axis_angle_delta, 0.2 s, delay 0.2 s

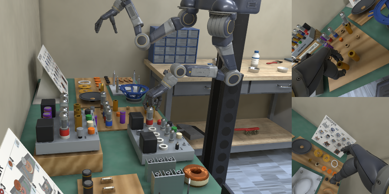R 541 -377 375, 0 0 -100, 100 0 0, 96, tips 15 -12 123, 21 106 124, 4 106 125, -13 107 122, -28 104 102. L 363 131 49, 0 0 -100, -100 0 0, 31, tips 15 -24 125, 24 -70 125, 6 -70 125, -10 -41 66, -22 -39 59. Base. Camera 774 1481 595, -25 -91 -33, -97 25 6

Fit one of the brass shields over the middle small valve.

right position: 0.0 0.0 0.0; thumb: 0.0 0.0 0.0
left position: 0.0 0.0 -0.9; gripper: 1.8; thumb: 0.0 -0.7 0.0; index: 0.0 0.8 0.0; middle: 0.0 0.6 0.0; ring: 0.0 0.0 0.0; little: 0.1 0.0 0.0
base: 0.0 0.0 0.0
